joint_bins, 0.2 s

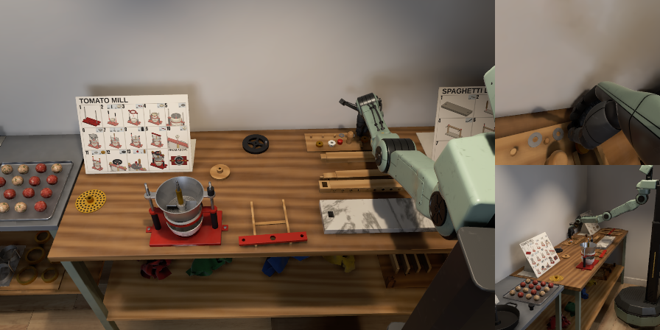R joints -4 54 30 -23 -54 51, 894 13 838, 7 10 -99, 80 -59 0, 14, tips 19 38 149, 31 71 150, 8 71 149, -14 49 76. Torso joints 623. Base. Camera -423 375 1948, 70 7 -72, 8 -100 -2

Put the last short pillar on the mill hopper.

128 123 153 133 110 120 0 129 129 127 128 128 128 128 127 128 128 128 127 128 128 128 128
